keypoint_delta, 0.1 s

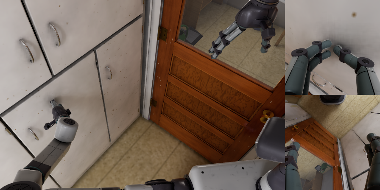R 286 437 489, 1 100 2, -99 1 -11, 126, tips 0 -75 146, 12 74 147, -12 74 147. L -368 927 615, -44 46 77, -40 -87 29, 3, tips 0 10 145, 12 -10 146, -12 -10 146. Camera 1946, 3 80 60, 100 -4 0

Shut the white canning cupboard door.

R500500501 L500500500496492502503508497t500508502i500497500m500497500
